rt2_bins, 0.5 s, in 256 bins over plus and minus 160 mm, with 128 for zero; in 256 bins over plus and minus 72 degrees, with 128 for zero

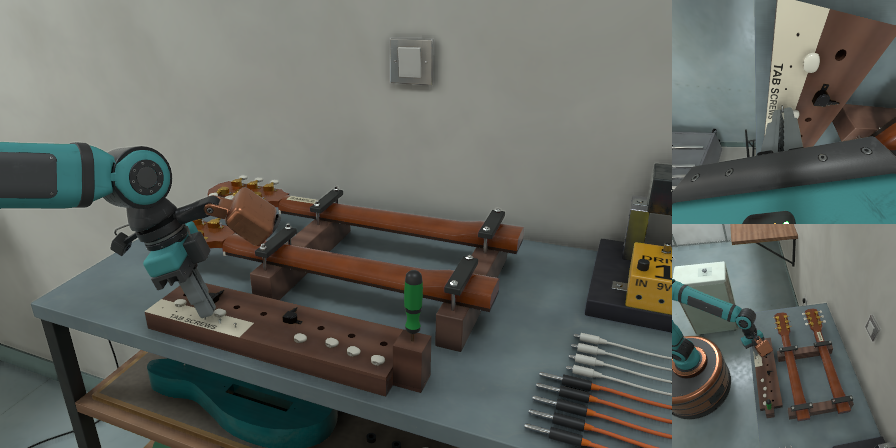R 573 -330 54, 11 -31 -95, 94 33 0, 3. Base. Camera -72 -845 555, 83 37 -42, 39 -92 -4

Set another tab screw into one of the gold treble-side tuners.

0 162 167 164 128 128 116 254 128 128 128
